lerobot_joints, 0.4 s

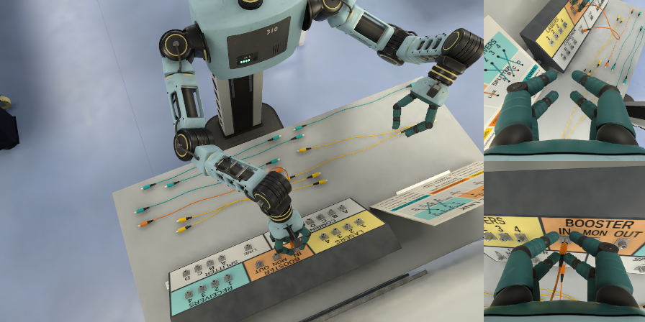R joints 65 14 -35 70 36 -92 116, 674 -136 172, 46 12 -88, 6 -99 -10, 14, tips 19 -15 131, 19 15 131, -19 6 128, -19 -14 131. L joints 52 44 -9 100 87 -101 66, 525 240 299, 36 -61 -71, -86 -50 -1, 20, tips 19 18 131, 19 -18 131, -19 -17 131, -19 17 131. Torso joints 641. Base. Camera 767 -290 1075, -37 12 -92, 37 93 -3
{"right_j1.pos": 64.6, "right_j2.pos": 13.9, "right_j3.pos": -35.2, "right_j4.pos": 70.0, "right_j5.pos": 36.4, "right_j6.pos": -92.0, "right_j7.pos": 116.3, "right_grip.pos": 12, "right_thumb_x.pos": 18.6, "right_thumb_y.pos": -15.1, "right_thumb_z.pos": 130.9, "right_index_x.pos": 18.6, "right_index_y.pos": 14.6, "right_index_z.pos": 131.3, "right_middle_x.pos": -18.6, "right_middle_y.pos": 5.6, "right_middle_z.pos": 127.7, "right_ring_x.pos": -18.6, "right_ring_y.pos": -14.2, "right_ring_z.pos": 130.7, "left_j1.pos": 52.4, "left_j2.pos": 44.3, "left_j3.pos": -9.4, "left_j4.pos": 99.6, "left_j5.pos": 86.7, "left_j6.pos": -101.2, "left_j7.pos": 66.0, "left_grip.pos": 18, "left_thumb_x.pos": 18.6, "left_thumb_y.pos": 18.1, "left_thumb_z.pos": 131.3, "left_index_x.pos": 18.6, "left_index_y.pos": -18.0, "left_index_z.pos": 131.0, "left_middle_x.pos": -18.6, "left_middle_y.pos": -17.3, "left_middle_z.pos": 131.1, "left_ring_x.pos": -18.6, "left_ring_y.pos": 17.4, "left_ring_z.pos": 131.0, "t1.pos": 640.7, "forward.pos": 0.0, "left.pos": 0.0, "turn_left.pos": 0.0}

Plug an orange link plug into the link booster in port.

{"right_j1.pos": 62.9, "right_j2.pos": 16.1, "right_j3.pos": -33.9, "right_j4.pos": 79.5, "right_j5.pos": 36.7, "right_j6.pos": -97.6, "right_j7.pos": 119.8, "right_grip.pos": 12, "right_thumb_x.pos": 18.6, "right_thumb_y.pos": -14.7, "right_thumb_z.pos": 131.1, "right_index_x.pos": 18.6, "right_index_y.pos": 14.7, "right_index_z.pos": 131.3, "right_middle_x.pos": -18.6, "right_middle_y.pos": -2.5, "right_middle_z.pos": 123.9, "right_ring_x.pos": -18.6, "right_ring_y.pos": -1.9, "right_ring_z.pos": 125.9, "left_j1.pos": 52.3, "left_j2.pos": 44.4, "left_j3.pos": -9.4, "left_j4.pos": 99.6, "left_j5.pos": 86.8, "left_j6.pos": -101.2, "left_j7.pos": 66.0, "left_grip.pos": 18, "left_thumb_x.pos": 18.6, "left_thumb_y.pos": 18.0, "left_thumb_z.pos": 131.3, "left_index_x.pos": 18.6, "left_index_y.pos": -18.0, "left_index_z.pos": 131.0, "left_middle_x.pos": -18.6, "left_middle_y.pos": -16.9, "left_middle_z.pos": 130.4, "left_ring_x.pos": -18.6, "left_ring_y.pos": 17.6, "left_ring_z.pos": 131.1, "t1.pos": 640.8, "forward.pos": -0.1, "left.pos": -0.2, "turn_left.pos": 0.0}
